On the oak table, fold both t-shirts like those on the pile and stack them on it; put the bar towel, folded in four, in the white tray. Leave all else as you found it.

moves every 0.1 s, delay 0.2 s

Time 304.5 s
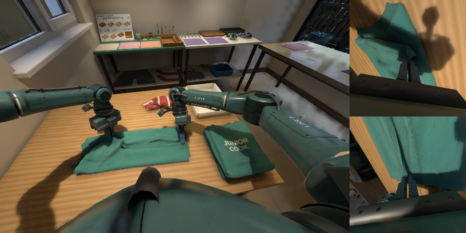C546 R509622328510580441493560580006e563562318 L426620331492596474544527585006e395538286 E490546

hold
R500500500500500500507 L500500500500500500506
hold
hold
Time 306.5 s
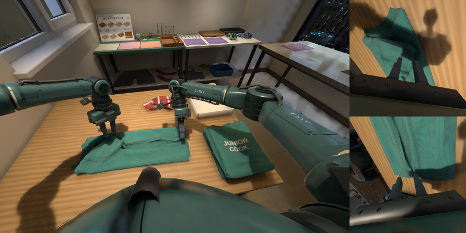C546 R508614333509581442496558581030e562558320 L427613333492596474546527585031e395536287 E490546

R501494495509514497500 L516494505501509498500
R501496493509514497500 L519496504501509498500
R502497491509514497500 L522497505502509498500
R503497490509514497503 L524497506502508498503
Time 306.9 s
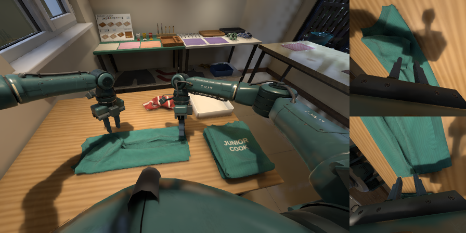C546 R508610331503587451514548587030e569555320 L433608335492597477556524579031e398533288 E490546

R503497489509514496500 L525497505501508498500
R503498488508514496500 L525497505501509498500e515499509
R503499488508514497500 L526498505501509498500e516499509
R503499489509514497500 L527499505502509497500e516500509
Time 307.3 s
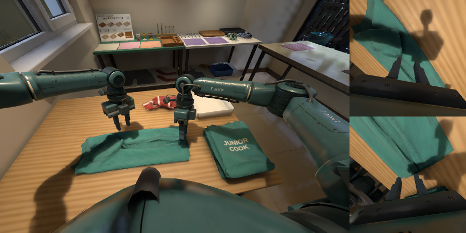C546 R509609327498593464535534587033e578553318 L444607338492598480567520571034e403533292 E490546

R503499489509514497500 L527500505502509497500e516500508
R503499490509514497500 L526499506501508498500
R503500491508514497500e508493498 L525499505501508498500
R502501492507514498500 L524500504501509498500
